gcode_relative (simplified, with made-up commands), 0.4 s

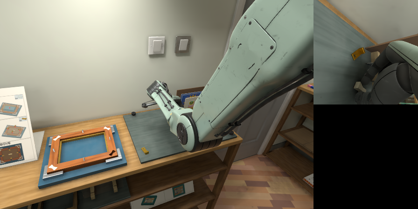R 585 -269 35, -35 -33 -88, 68 -73 0, 7, tips 20 37 149, 21 75 150, 8 52 90, -13 49 80. Base. Camera 6 258 588, 71 -48 -52, -53 -85 5

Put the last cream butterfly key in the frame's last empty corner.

G91 G1 X0.0 Y0.0 Z0.0 A0.0 B0.0 C0.0 S0.0
M100 (thumb) -0.1 4.9 -0.3
M100 (index) 1.1 -6.8 0.2
